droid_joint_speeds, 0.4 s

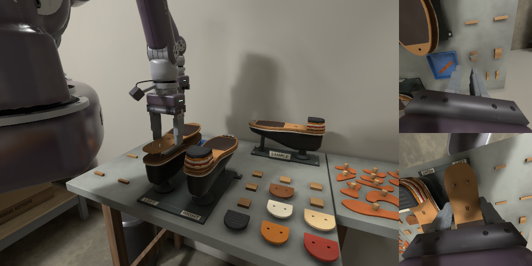R joints -44 28 32 96 1 24 15, 326 69 158, -1 0 -100, -47 88 0, 65. L joints 12 42 4 104 0 30 1, 462 276 189, -1 0 -100, -23 97 0, 24. Torso joints 803. Base. Camera 107 -452 359, 50 80 -32, 85 -53 -1

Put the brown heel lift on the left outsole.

[0.00, 0.11, 0.05, -0.05, 0.00, -0.11, 0.00, 0.42, 0.00, 0.00, 0.00, 0.00, 0.00, 0.00, 0.00, 0.75, 0.000, 0.000, 0.000, 0.000]
